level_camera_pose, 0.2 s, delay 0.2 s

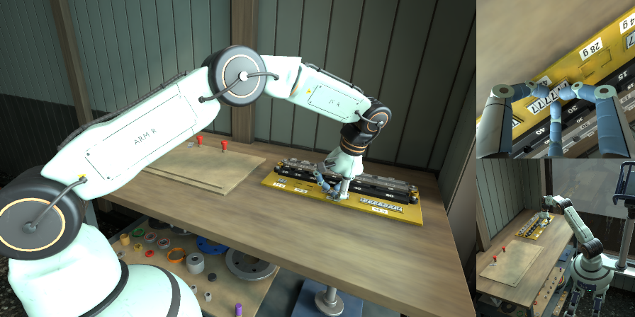R 270 396 673, -13 97 22, 3 -22 98, 19, tips 0 -19 132, 13 8 131, -16 9 132. Base. Camera 414, 0 40 92, 100 0 0
R567599418487597522503478598019t500500500i500500500m500500500 B500500500

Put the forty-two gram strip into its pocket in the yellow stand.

R567599418487597522503478598029t500496500i506504501m496502500
